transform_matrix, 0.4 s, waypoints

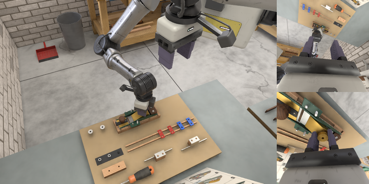R 360 -125 86, 0 0 -100, -98 -21 0, 28. L 439 -1 502, 0 0 -100, 93 -36 0, 52. Base. Camera 807 115 808, -56 -33 -76, -52 86 0
right matrix: 0.209 -0.978 -0.005 0.360 -0.978 -0.209 -0.001 -0.125 0.000 0.005 -1.000 0.086; gripper: 0.028
left matrix: 0.360 0.933 0.002 0.439 0.933 -0.360 0.003 -0.001 0.004 0.000 -1.000 0.502; gripper: 0.052
base: 0.000 0.000 0.000

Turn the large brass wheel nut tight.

right matrix: 0.207 -0.978 -0.005 0.360 -0.978 -0.207 -0.001 -0.126 0.000 0.005 -1.000 0.085; gripper: 0.043
